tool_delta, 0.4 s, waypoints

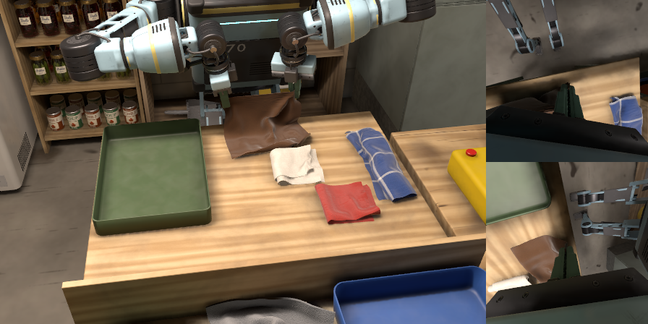R -57 736 1195, 13 97 19, -14 -17 98, 2. L 134 732 1232, 10 97 21, 96 -4 -28, 2. Base. Camera 832, -1 62 78, 100 1 0

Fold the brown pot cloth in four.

R498494497499500500501 L495506497498503534498 B500500500
